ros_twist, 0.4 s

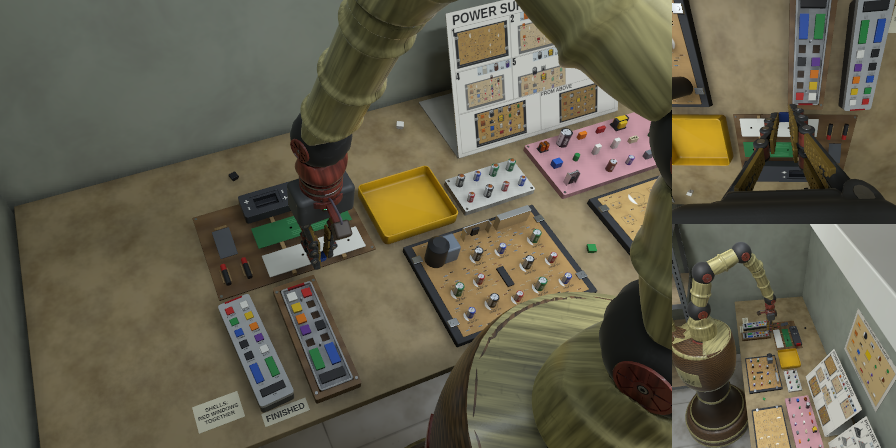R 418 -273 108, 1 -1 -100, 80 60 0, 15. Base. Camera 290 287 957, 11 -59 -80, -98 -21 2

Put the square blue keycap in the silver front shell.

twist: {linear: {x: -0.016, y: 0.150, z: -0.087}, angular: {x: 0.00, y: 0.00, z: -0.11}}
gripper: {position: 0.012}
cmd_vel: {linear: {x: 0.000, y: 0.000}, angular: {z: 0.000}}
